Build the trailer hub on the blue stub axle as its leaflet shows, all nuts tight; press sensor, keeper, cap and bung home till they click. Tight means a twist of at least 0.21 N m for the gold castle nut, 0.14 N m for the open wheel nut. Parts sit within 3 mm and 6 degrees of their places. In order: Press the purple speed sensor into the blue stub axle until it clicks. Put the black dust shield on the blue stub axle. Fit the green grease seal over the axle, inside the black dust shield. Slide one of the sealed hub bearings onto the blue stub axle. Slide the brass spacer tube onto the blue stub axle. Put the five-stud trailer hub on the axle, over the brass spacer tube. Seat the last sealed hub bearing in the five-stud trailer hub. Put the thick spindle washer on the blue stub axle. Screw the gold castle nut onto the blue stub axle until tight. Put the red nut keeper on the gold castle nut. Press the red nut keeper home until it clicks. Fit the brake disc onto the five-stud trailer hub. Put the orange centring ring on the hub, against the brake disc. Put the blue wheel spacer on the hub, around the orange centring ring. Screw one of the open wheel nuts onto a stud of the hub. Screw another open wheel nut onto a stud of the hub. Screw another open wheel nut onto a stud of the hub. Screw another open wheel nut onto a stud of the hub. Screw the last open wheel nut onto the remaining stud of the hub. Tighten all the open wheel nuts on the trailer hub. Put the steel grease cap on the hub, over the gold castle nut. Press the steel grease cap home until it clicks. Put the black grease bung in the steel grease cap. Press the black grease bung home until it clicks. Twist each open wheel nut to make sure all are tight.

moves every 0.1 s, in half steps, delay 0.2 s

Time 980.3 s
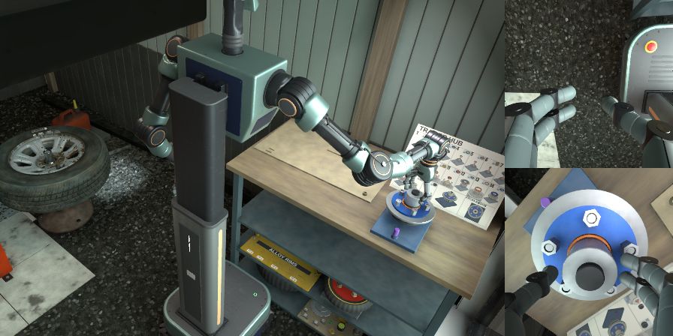C539 R673760544500600500476500597069t500456645i512543646m488543647e606700500 L437848617489599506574512433030t500524645i512477647m488477647e419726574

Rt500505501i500495501m500496500
Rt500512501i500488501m500488500
Rt500512500i500488500m500488500
Rt500512500i500488500m500488500
Rt500504498i500498499m500498499
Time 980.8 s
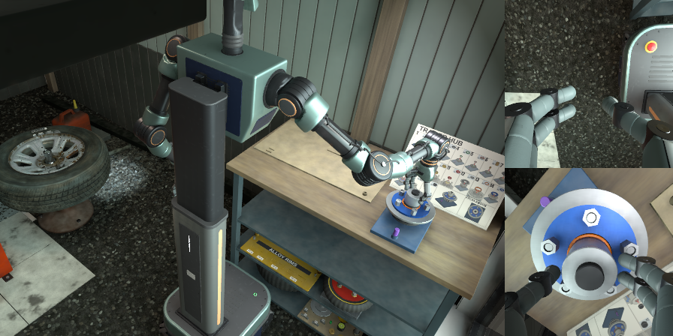C539 R673760544500600500476500597061t500461646i512539647m488539647e606700500 L437848617489599506574512433030t500524645i512477647m488477647e419726574

Rt500511497i500494498m500494498
Rt500517495i500489497m500489497
Rt500518496i500487498m500487498
Rt500518496i500486498m500486498
hold
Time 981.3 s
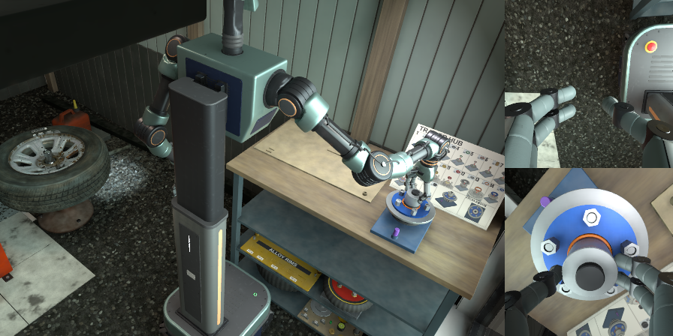C539 R673761544500600500476500597054t500465645i512535646m488536646e606700500 L437848617489599506574512433030t500524645i512477647m488477647e419726574

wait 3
R498494500
hold
hold
R498494500500516500500
R496494501500534500500
R496494501500548500500
R496494499500556500500
